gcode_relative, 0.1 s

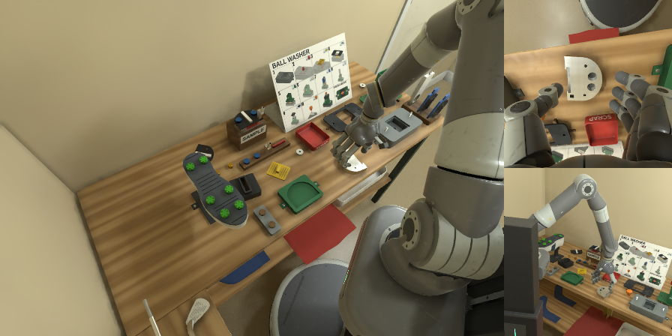R 242 -441 76, 0 1 -100, 61 79 0, 89, tips 0 -57 176, 30 55 178, 0 55 178, -30 55 178. Base. Camera 271 315 875, 28 -52 -81, -88 -48 0

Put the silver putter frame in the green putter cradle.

G91 G1 X-0.9 Y-1.1 Z-0.5 A0.0 B0.0 C0.0 S89.6
